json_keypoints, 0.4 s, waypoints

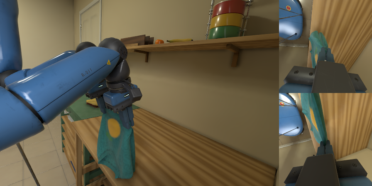R 365 -131 211, 31 2 -95, 95 4 31, 7. L 359 22 212, 31 1 -95, 95 4 31, 7. Base. Camera 121 -446 397, 65 73 -21, 75 -65 8
{"right": {"points": [327.7, -133.3, 324.7, 352.3, -131.9, 206.6, 377.6, -130.8, 214.8]}, "left": {"points": [321.3, 20.3, 325.6, 371.4, 22.4, 215.8, 346.0, 21.3, 207.4]}, "base": [0.0, 0.0, 0.000]}

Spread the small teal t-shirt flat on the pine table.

{"right": {"points": [340.1, -127.9, 317.2, 362.5, -127.7, 198.6, 386.8, -127.5, 205.9]}, "left": {"points": [336.7, 24.8, 316.4, 385.6, 27.3, 206.1, 361.6, 26.3, 198.4]}, "base": [-0.1, -0.2, 0.000]}
